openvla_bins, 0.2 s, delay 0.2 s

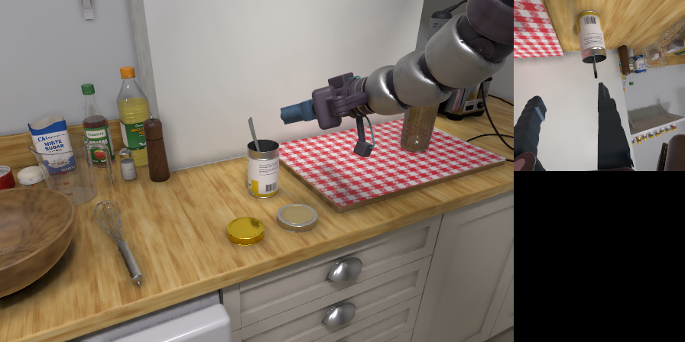R 69 -120 811, -62 5 79, -74 32 -60, 116. Camera 493, -1 -89 -46

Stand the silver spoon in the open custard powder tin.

done
